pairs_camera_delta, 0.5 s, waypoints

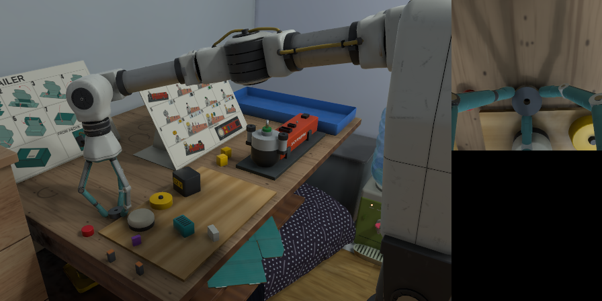R -271 146 914, 9 92 38, 91 -23 34, 38, tips 0 -25 199, 22 13 199, -22 13 199. Base. Camera 1297, 0 -90 -44

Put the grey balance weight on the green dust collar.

position x=+20 y=-42 z=-6 grip=-17 thumb thumb_x=+0 thumb_y=+13 thumb_z=-4 index index_x=-18 index_y=-10 index_z=-6 middle middle_x=+18 middle_y=-10 middle_z=-6 | base forward=+0 left=+0 turn_left=+0.0
